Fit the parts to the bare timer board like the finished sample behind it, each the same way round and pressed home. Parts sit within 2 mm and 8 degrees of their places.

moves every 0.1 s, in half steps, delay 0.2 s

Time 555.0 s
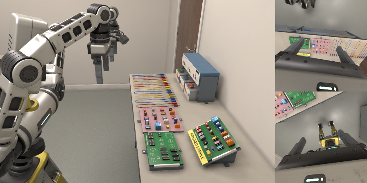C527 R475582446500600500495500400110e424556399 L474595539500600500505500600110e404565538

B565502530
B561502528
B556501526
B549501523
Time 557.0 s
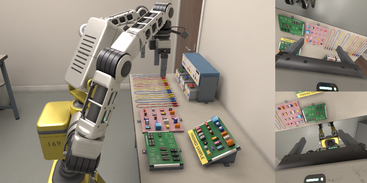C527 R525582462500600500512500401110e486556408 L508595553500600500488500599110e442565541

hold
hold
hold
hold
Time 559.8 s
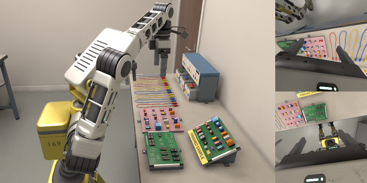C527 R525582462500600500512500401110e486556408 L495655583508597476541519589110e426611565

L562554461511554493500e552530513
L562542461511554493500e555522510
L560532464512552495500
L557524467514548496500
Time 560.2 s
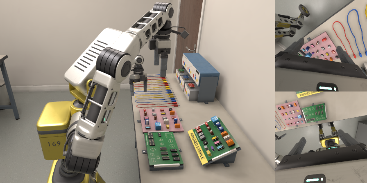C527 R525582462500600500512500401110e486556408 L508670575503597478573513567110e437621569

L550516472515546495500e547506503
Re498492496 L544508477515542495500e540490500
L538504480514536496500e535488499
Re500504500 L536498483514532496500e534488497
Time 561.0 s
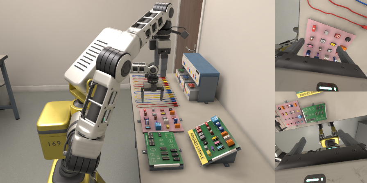C527 R525582461500600500512500401110e486556408 L528676565500600497599501513110e455621569

hold
hold
hold
hold
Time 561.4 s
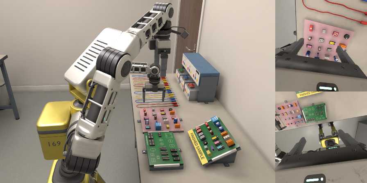C527 R525582462500600500512500401110e486556408 L529676564500600500600500507110e457620569

hold
hold
L497500500
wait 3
L513506506500500500460
L528514513500500500460
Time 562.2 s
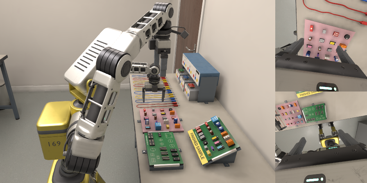C527 R525582462500600500512500401110e486556408 L529676564500600500600500508110e457620569

L550532525500502500460
L565548532500502500464
L559556530
L541556522
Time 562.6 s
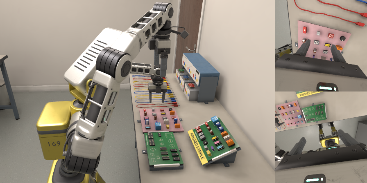C527 R525582462500600500512500401110e486556408 L537681568500600500600500507055e463620568

L522544511
L509530505
L503516503
L503510500
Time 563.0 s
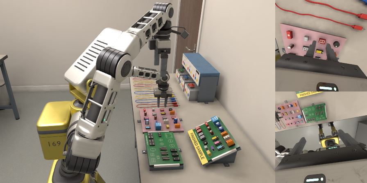C527 R525582462500600500512500401110e486556408 L544691572499600499600501507034e474623565

L501504498
L500502500
hold
hold
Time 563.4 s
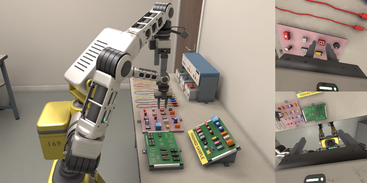C527 R525582462500600500512500401110e486556408 L545693572500600500600500507034e474624565

hold
L500510500
L503520500500498500500
L503522500
L500518500e506496500
L500512500e504496498
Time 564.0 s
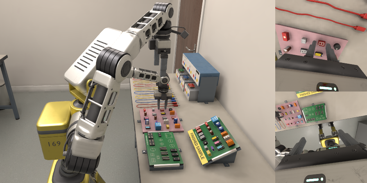C527 R525582462500600500512500401110e486556408 L545695572500600500600500507034e475625565

L500504500501500498466
hold
hold
hold
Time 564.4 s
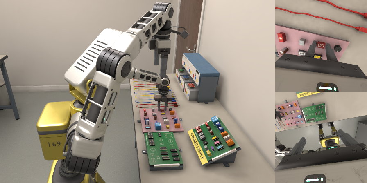C527 R525582462500600500512500401110e486557408 L545698572500600500600500508024e476625565

L500498500
L500486500
L500470497
L495456485
L487450466
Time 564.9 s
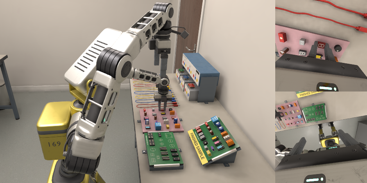C527 R525582462500600500512500401110e486557408 L545697572500600500600500508023e475624565

L480456438
L472468413
L465484396
L462496388
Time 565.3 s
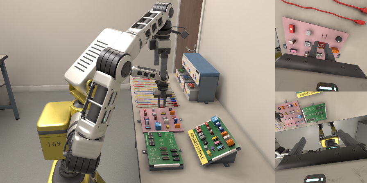C527 R525582462500600500512500401110e486557408 L542687564500600500600499508023e471622566

L461500385e501494498
L461500385e511492496
L463502387e522492493
L463502387e528496492
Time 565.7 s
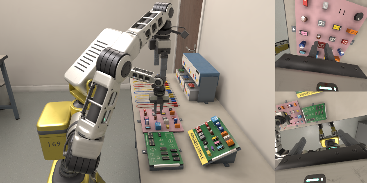C527 R525582462500600500512500401110e486556408 L534685541500600501600499508023e468621567

L462502388
L465502393
L471508414
L478516436
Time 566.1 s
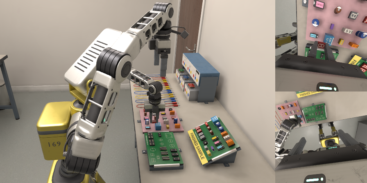C527 R525582462500600500512500401110e486557408 L526685517501600501600499508023e474620565

L489520464
L496520483
L498514496
L500508500
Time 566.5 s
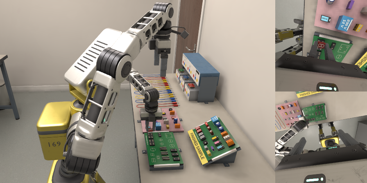C527 R525582462500600500512500401110e486557408 L522688503500600501600500508023e482621562

L500504500
hold
L500502500
hold
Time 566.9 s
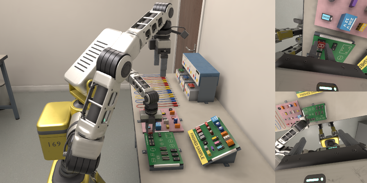C527 R525582462500600500512500401110e486557408 L521690502500600500600500508023e483622561

hold
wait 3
L500502500
hold
L500502500
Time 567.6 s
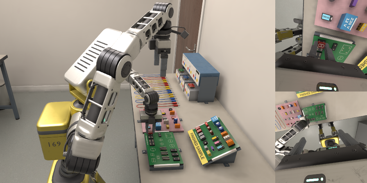C527 R525582462500600500512500401110e486557408 L521690502500600500600500508023e483622561

L500502500
hold
L500502500
L500504500
L500512500
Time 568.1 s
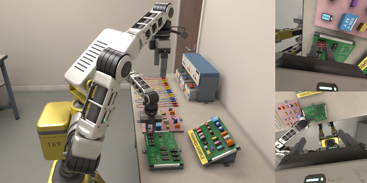C527 R525582462500600500512500401110e486557408 L521691502500600500600500508023e483622561

L500520500
L500524500
L500526500
L499528502
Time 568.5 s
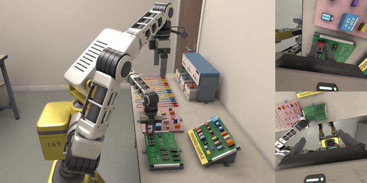C527 R524582461500600500512500401110e486557408 L521692502500600500600499508023e483623561

L499530502
hold
hold
L499520502
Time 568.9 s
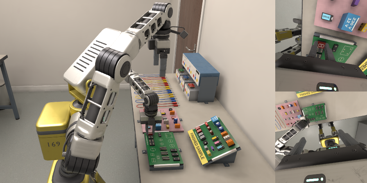C527 R524582461500600500512500401110e486557408 L521692502501600500600499508023e483623561

L499510502
L500504500
L500498500
hold
hold
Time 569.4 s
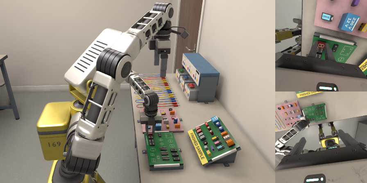C527 R525582461500600500512500401110e486557408 L521692502500600500600500508023e483623561

hold
L500498500500500500510
L500498500500500500507
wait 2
L499492502
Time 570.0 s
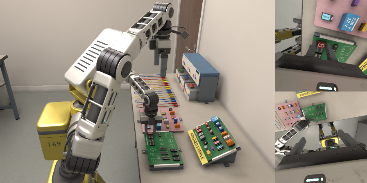C527 R525582462500600500512500401110e486557408 L521692502500600500600500508033e483623561

L500476503
L511470512
L526474531e488484505
Re498496499 L545486552e486488507
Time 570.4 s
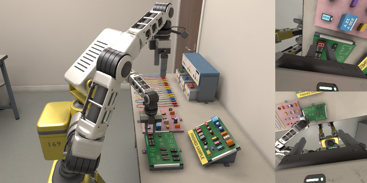C527 R525582462500600500512500401110e486557408 L521690502500600500600500508030e482622562

L565494574e486494507
L575500588
L578500593
L580500595500500500503
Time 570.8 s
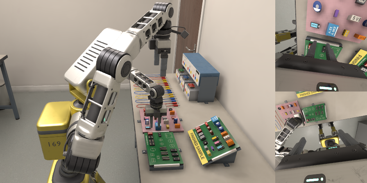C527 R525582462500600500512500401110e486556408 L531686513500600500600500508030e480620563

L580500595
L578502590
L573504587
L561510571
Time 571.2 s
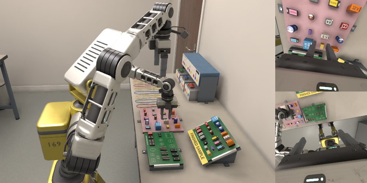C527 R525582462500600500512500401110e486557408 L548686533500600499600500508033e482621562

L540522545e528506482
L520528523e518506489
L506530508e507508495
L502524501
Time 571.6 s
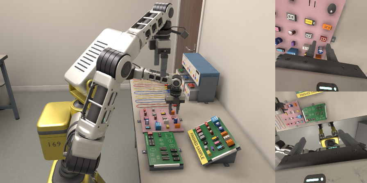C527 R525582462500600500512500401110e486556408 L560688548500600499600500508033e490622557

L501514498
hold
L500504500
L500502500
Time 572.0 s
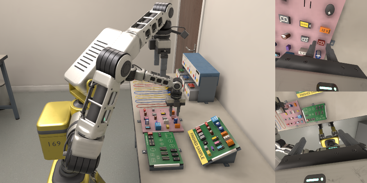C527 R525582462500600500512500401110e486556408 L561693549500600500600500508033e491624557

hold
hold
hold
L500510500
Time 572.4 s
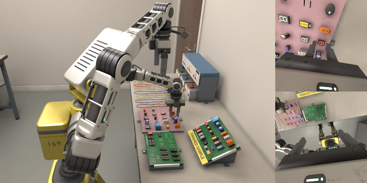C527 R525582462500600500512500401110e486556408 L561694549500600500600500508033e491624556

L500518500
L500520500
L500516500
L500512500
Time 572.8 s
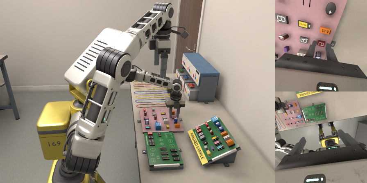C527 R525582462500600500512500401110e486556408 L561696549500600500600500508033e491625556

L500506500500502500466
hold
L500498500500500500500
hold
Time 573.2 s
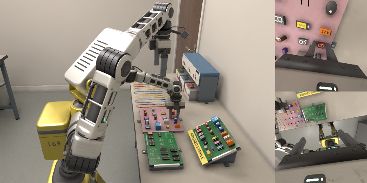C527 R525582462500600500512500401110e486556408 L561698549500600500600500507033e491626556

hold
hold
hold
hold
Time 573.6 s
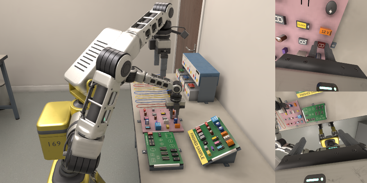C527 R525582462500600500512500401110e486556408 L561698549500600500600500507023e491626556

L500498500
L500486500
L500472500
L495456496
L490448487
L476454466
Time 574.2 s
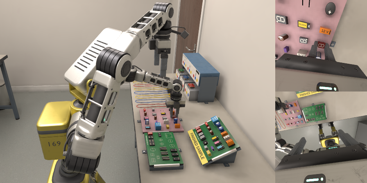C527 R525582462500600500512500401110e486556408 L561695549500600500600500507023e491625556

L459470446
L443486425e469488518
L434496411e471486515
L429500405
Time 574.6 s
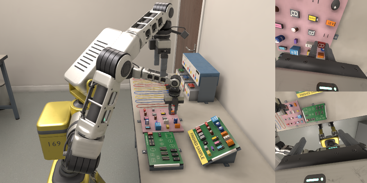C527 R525582462500600500512500401110e486556408 L556686542500600500600500507023e486621559

L429500402
L429500402
L429502405
L430502406
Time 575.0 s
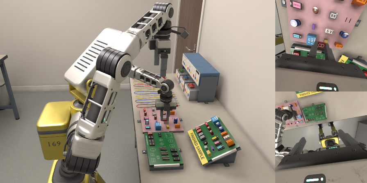C527 R525582462500600500512500401110e486556408 L541685522500600500600500507023e482619562

L436502411
L449508430
L464514453e522498487
L481520476
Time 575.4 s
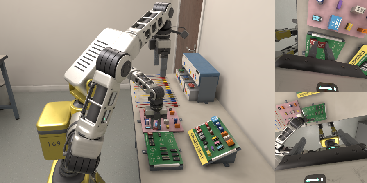C527 R525582462500600500512500401110e486556408 L527685503500600500600500507023e485620560

L495520490
L500516500
L502510501
hold
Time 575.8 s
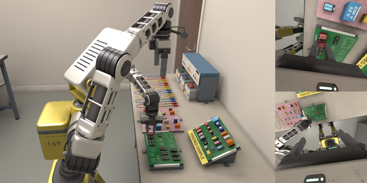C527 R525582462500600500512500401110e486556408 L522689496500600500600500507023e488620558

L500502500
hold
hold
hold
hold
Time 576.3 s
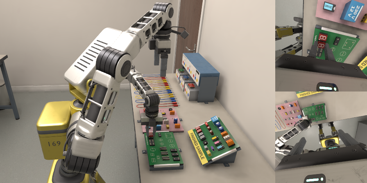C527 R525582462500600500512500401110e486556408 L522690496500600500600500507023e488621558

hold
L500502500
hold
L500502500
L501502498
hold
L500504500
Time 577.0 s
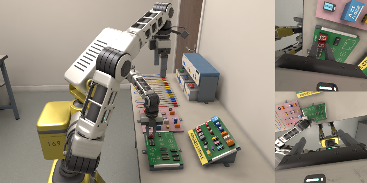C527 R525582462500600500512500401110e486556408 L522691496500600500600500507023e488621558

hold
L500506500
L500512500
L500520500
L499526502
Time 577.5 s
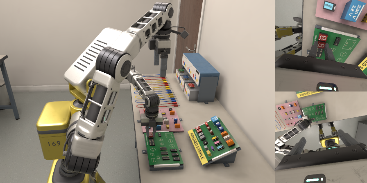C527 R525582462500600500512500401110e486556408 L522691496500600500600500507023e488621558

L499534502
L500532500
L500532500
hold
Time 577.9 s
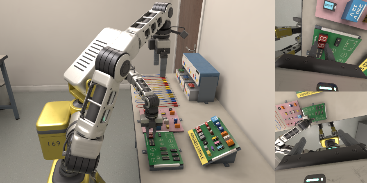C527 R524582461500600500512500401110e486556408 L522692496501600500600499507023e488622558

L500530500
L499522502
L499512502
L500504500
L500500500
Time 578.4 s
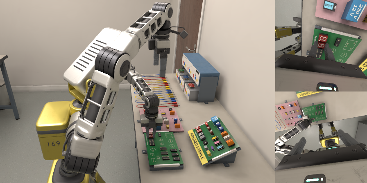C527 R524582461500600500512500401110e486556408 L522692496501600500600499507023e488622558

L500498500
hold
hold
L500498500500500500510
L500498500500500500507
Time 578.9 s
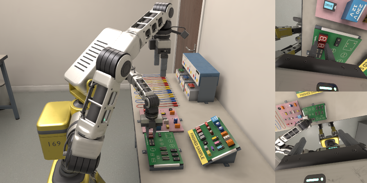C527 R525582462500600500512500401110e486556408 L522692496500600500600500507023e488622558

hold
hold
L500494503
L500478506
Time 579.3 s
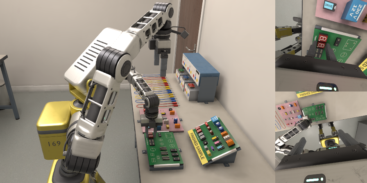C527 R525582462500600500512500401110e486556408 L522692496500600500600500507030e488622558

L503472524
L508474552
L512484579
L515492600
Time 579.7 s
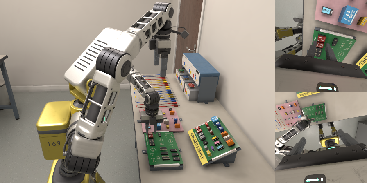C527 R525582461500600500512500401110e486556408 L522688500500600500600500507030e486621560

L517498612
L516500617
L516502616502500501503
L517502615e458498509
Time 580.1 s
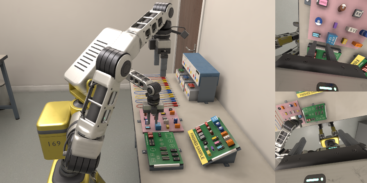C527 R525582462500600500512500401110e486556408 L526686522500600500600500507030e472621566

L517502612e466496505
L517504609
L514512594
L509524566
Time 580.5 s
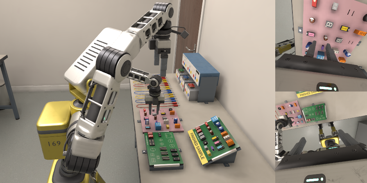C527 R525582462500600500512500401110e486556408 L529686546500600500600500507033e462621568

L506530536
L503526515
L502518504
L500512500
